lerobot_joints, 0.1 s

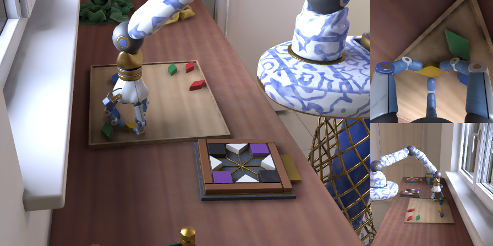R joints -29 62 -34 86 45 46 47, 584 63 20, 0 1 -100, 33 -94 -1, 38, tips 0 -28 133, 23 13 133, -23 13 133. Torso joints 567. Base. Camera 640 1050 667, -17 -82 -54, -98 18 3
{"j1.pos": -28.9, "j2.pos": 62.1, "j3.pos": -34.4, "j4.pos": 86.1, "j5.pos": 45.1, "j6.pos": 46.1, "j7.pos": 47.1, "grip.pos": 27, "thumb_x.pos": 0.0, "thumb_y.pos": -28.4, "thumb_z.pos": 132.6, "index_x.pos": 23.3, "index_y.pos": 13.1, "index_z.pos": 132.6, "middle_x.pos": -22.5, "middle_y.pos": 12.7, "middle_z.pos": 133.1, "t1.pos": 566.5, "forward.pos": 0.0, "left.pos": 0.0, "turn_left.pos": 0.0}

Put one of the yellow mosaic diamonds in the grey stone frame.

{"j1.pos": -28.8, "j2.pos": 62.3, "j3.pos": -34.2, "j4.pos": 86.1, "j5.pos": 45.3, "j6.pos": 45.8, "j7.pos": 47.0, "grip.pos": 20, "thumb_x.pos": 0.0, "thumb_y.pos": -23.5, "thumb_z.pos": 132.6, "index_x.pos": 19.2, "index_y.pos": 11.1, "index_z.pos": 132.6, "middle_x.pos": -17.5, "middle_y.pos": 9.7, "middle_z.pos": 132.1, "t1.pos": 566.6, "forward.pos": 0.1, "left.pos": 0.1, "turn_left.pos": 0.0}
